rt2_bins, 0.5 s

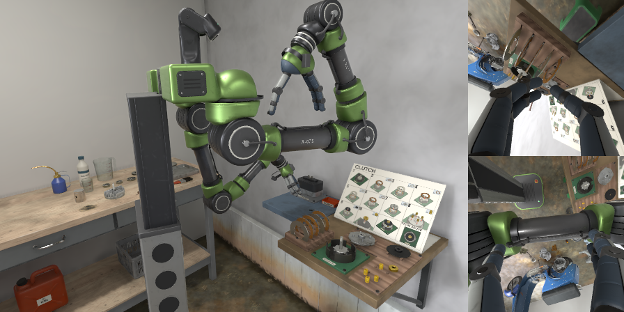R 261 -219 1487, 0 0 -100, 100 0 0, 126, tips 0 -75 146, 12 74 147, -12 74 147. L 558 213 1026, 23 -58 -78, 73 63 -26, 12, tips 0 15 145, 12 -14 146, -12 -14 146. Base. Camera -168 -888 1576, 33 90 -27, 93 -35 -4

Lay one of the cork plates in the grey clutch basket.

0 128 128 128 128 128 128 0 128 128 128 128 128 128 128 128 128 101 86 129 150 98 64 230 128 128 128 128 128 128 128 128 128 128 128 128
